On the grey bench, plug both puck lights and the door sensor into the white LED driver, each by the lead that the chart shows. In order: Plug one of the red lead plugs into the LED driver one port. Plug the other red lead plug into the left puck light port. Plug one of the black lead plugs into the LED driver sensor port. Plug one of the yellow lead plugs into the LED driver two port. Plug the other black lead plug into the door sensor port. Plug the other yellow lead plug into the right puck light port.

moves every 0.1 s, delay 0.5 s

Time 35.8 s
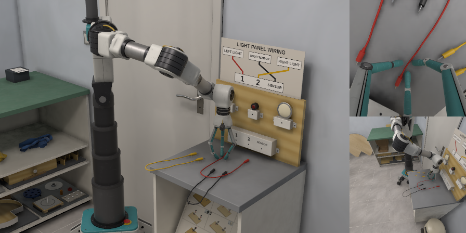C521 R552730730500600500420500560025t500481699i516509699m484509699e497608675

hold
hold
hold
hold
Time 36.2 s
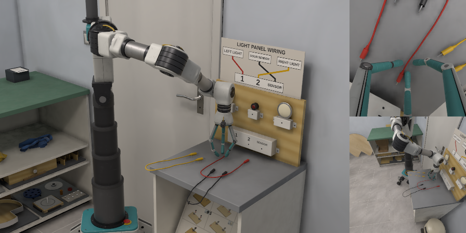C521 R553726731500600500420500560026t500481699i517510699m484509699e497606675

R501499506500493500500t500501500i499499500m501500500
R503499511499486500500t500506498i493496498m507496498
R505500515499480499500t500501500i499500500m501500500e510499512
R506501515499477499500e510499513
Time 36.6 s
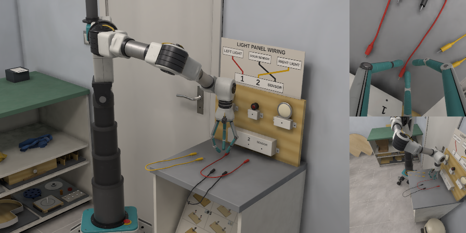C521 R555723732500600500420500560025t500481699i516509699m484509699e497605675

R506504513500477499500
R504508511500479500500
R502513508500485500500
R501515505
R500514503
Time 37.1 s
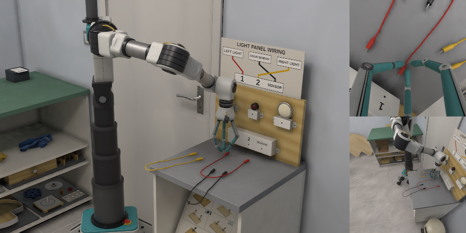C521 R556723734500600500414500551016t500485698i512507698m488507698e499605677

R499512501t500502500i499499500m501499500
R499509501t500504499i495497499m504497499
R499506501t500501500i499499500m501499500
Rt500504499i495497499m505497499
